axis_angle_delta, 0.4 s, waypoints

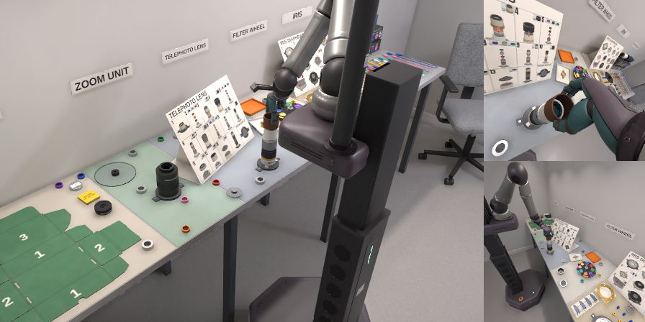R 393 -125 219, 0 0 -100, 76 -65 0, 53, tips 14 12 125, 24 80 126, 6 79 126, -10 43 56, -22 41 51. Base. Camera -538 1065 1056, 55 -61 -57, -73 -69 3

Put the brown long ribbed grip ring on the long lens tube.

position: 0.0 0.0 -3.4; rotation: -0.27 -0.09 0.96 0.7; gripper: 3.9; thumb: 0.2 1.6 -0.2; index: 0.0 -0.7 -0.1; middle: 0.0 -0.8 -0.1; ring: 0.0 0.0 0.0; little: 0.0 0.0 0.0
base: 0.0 0.0 0.0
